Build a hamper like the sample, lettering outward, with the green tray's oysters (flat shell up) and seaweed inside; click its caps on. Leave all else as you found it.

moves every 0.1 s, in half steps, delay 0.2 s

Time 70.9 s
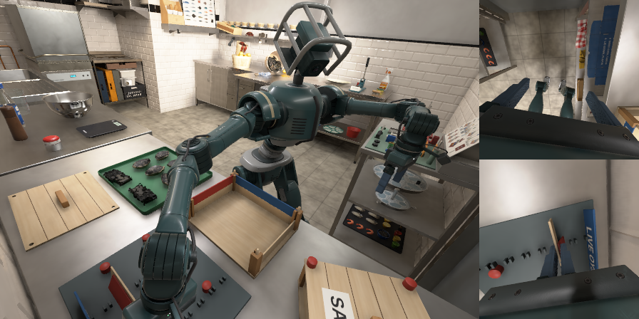C531 R469631296488598488435482426008e474578377 L628604393500600500417500444110e669559456

hold
hold
hold
hold
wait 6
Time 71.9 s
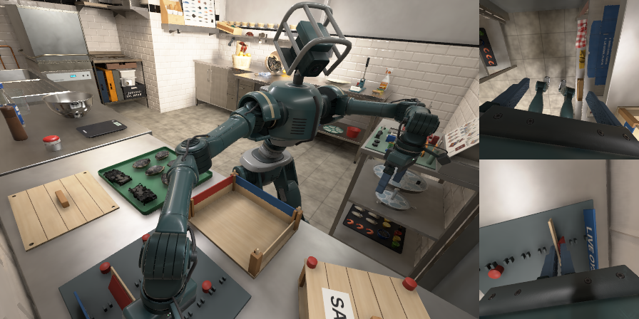C531 R469631296488598487435482426008e473578378 L628604393500600500417500444110e669559456

hold
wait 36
R502508500
R502502502
R504492503
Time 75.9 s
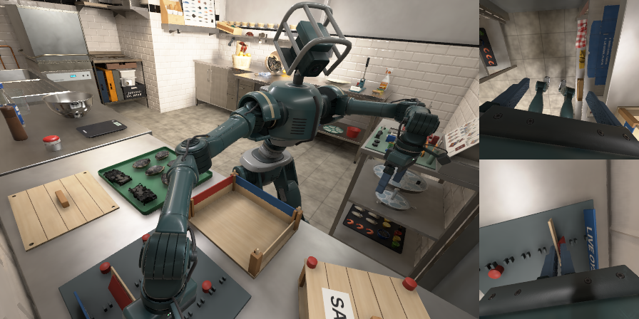C531 R469631296488598487435482426008e473578378 L628604393500600500417500444110e669559456

R505486505
R509482509
R508484511
R508486511
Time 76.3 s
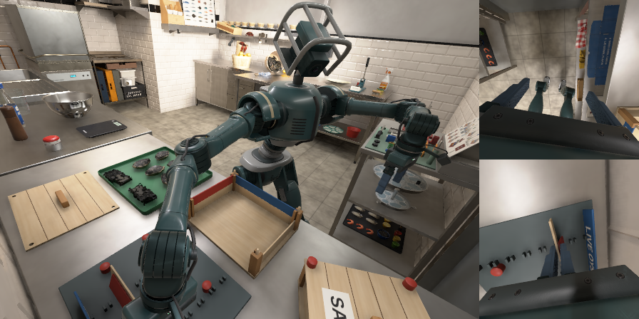C531 R469629296488598488435483426007e473578378 L628604393500600500417500444110e669559456

R505476507
R502462502
R500442500
R502430502
